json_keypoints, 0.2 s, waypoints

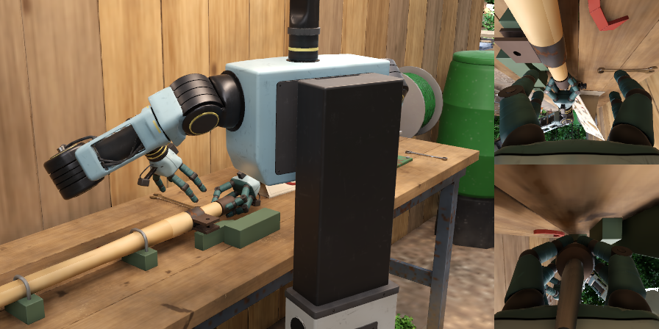R 435 -15 52, -29 85 -44, -95 -32 0, 4, tips 19 -12 126, 19 9 126, -19 24 129, -19 -27 130. L 440 109 134, 18 -53 -83, 95 33 0, 106, tips 19 61 131, 19 -61 131, -19 -62 132, -19 62 132. Base. Camera -994 735 681, 83 -48 -30, -50 -87 0
{"right": {"points": [469.2, -116.8, 105.4, 446.1, -11.0, 52.4, 423.2, -18.8, 52.3], "thumb": [19.4, -11.9, 126.2], "index": [18.6, 8.5, 126.5], "middle": [-18.6, 24.4, 129.4], "ring": [-18.6, -26.8, 129.9]}, "left": {"points": [418.4, 173.3, 232.9, 500.0, 129.8, 133.8, 380.7, 88.6, 134.0], "thumb": [19.0, 61.0, 131.4], "index": [18.6, -61.4, 131.2], "middle": [-18.6, -61.7, 131.5], "ring": [-18.6, 61.8, 131.7]}, "base": [0.0, 0.0, 0.000]}

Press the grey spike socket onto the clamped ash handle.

{"right": {"points": [469.5, -118.0, 108.5, 458.3, -8.7, 54.2, 411.7, -24.6, 54.1], "thumb": [19.6, -27.2, 128.9], "index": [18.6, 26.9, 129.1], "middle": [-18.6, 36.4, 130.6], "ring": [-18.6, -39.0, 131.0]}, "left": {"points": [417.8, 173.1, 232.6, 481.9, 122.8, 134.1, 398.8, 94.2, 133.9], "thumb": [19.0, 41.2, 131.2], "index": [18.6, -40.6, 131.2], "middle": [-18.6, -42.0, 131.5], "ring": [-18.6, 43.9, 131.7]}, "base": [0.1, -0.2, 0.000]}
